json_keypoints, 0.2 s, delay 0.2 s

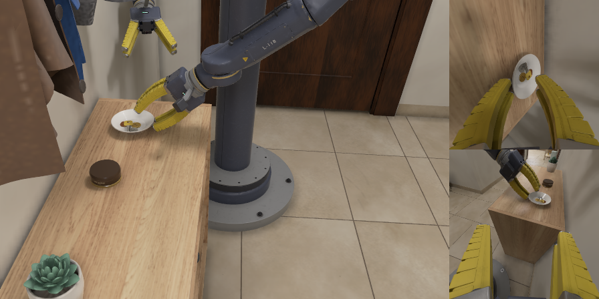R 304 -183 91, 75 48 -46, 54 -84 -1, 110. L 542 -67 41, 23 -73 -64, 20 -61 76, 45. Camera 1368 413 653, -76 -25 -60, -34 94 4
{"right": {"points": [213.9, -240.5, 145.3, 268.9, -127.8, 91.4, 338.6, -237.7, 89.8]}, "left": {"points": [514.1, 20.5, 117.9, 548.8, -86.7, 65.4, 535.7, -47.1, 15.9]}}

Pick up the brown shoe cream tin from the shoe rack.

{"right": {"points": [213.8, -240.5, 145.3, 268.8, -127.8, 91.5, 338.5, -237.6, 89.9]}, "left": {"points": [515.9, 15.6, 121.1, 554.8, -103.8, 83.9, 533.7, -39.6, 3.6]}}
